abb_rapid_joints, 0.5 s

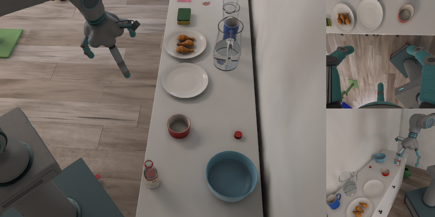R joints -3 -15 18 97 5 68 166, 506 -20 1119, 20 9 -97, -94 -26 -22, 162, tips 0 -92 179, 78 45 179, -78 45 179. Camera 190 -746 1868, 32 48 -81, 78 -62 -7
MoveAbsJ [-3.0,-14.5,18.1,96.8,4.9,67.7,165.8], vmax, fine, tool0;
g_MoveTo 162.3;
Set_thumb [0.0,-91.6,178.6];
Set_index [78.4,45.4,178.9];
Set_middle [-78.4,45.4,178.9];

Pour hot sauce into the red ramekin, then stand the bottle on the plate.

MoveAbsJ [3.6,-27.3,26.1,113.1,21.7,34.2,145.9], vmax, fine, tool0;
g_MoveTo 125.5;
Set_thumb [0.0,-77.5,178.8];
Set_index [58.8,34.0,178.8];
Set_middle [-58.8,34.0,178.8];
